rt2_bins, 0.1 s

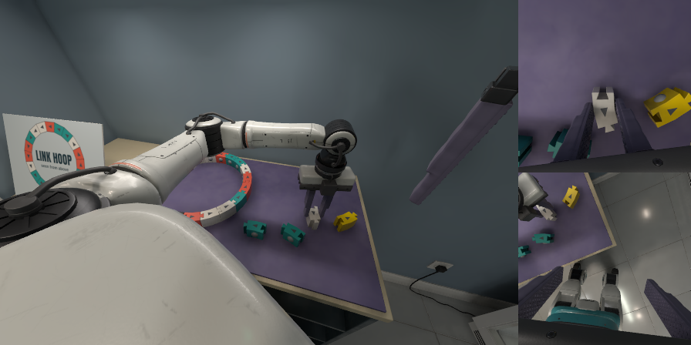R 371 -42 336, 0 0 -100, 0 -100 0, 128. L 481 180 50, 0 0 -100, 68 -74 0, 34. Base. Head 46 40. Camera 129 61 489, 53 55 -64, 72 -70 0

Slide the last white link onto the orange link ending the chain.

0 128 128 128 128 128 128 0 128 128 128 128 128 128 213 128 128 128 128 128
